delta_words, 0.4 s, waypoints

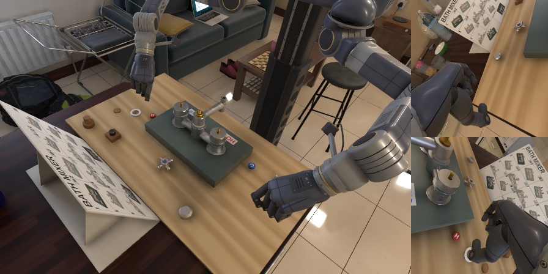R -160 590 740, -7 100 -3, 6 -3 -100, 26, tips 16 18 106, 16 76 107, 6 44 75, -10 41 66, -21 39 59. L 198 526 286, 0 100 0, 100 0 3, 29, tips 16 -17 107, 16 -77 107, 6 -43 74, -10 -40 66, -21 -39 59. Base. Camera 713, 5 73 68, 100 -7 0

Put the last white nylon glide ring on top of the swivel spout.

R left 62 down 62 away 20 tipaway 1 cw 15 tipright 3 open 1t500500500i500500500m500500500r500500500l500500499 L up 1 close 1t500500499i500500500m500500500r500500499l501500500 B500500500
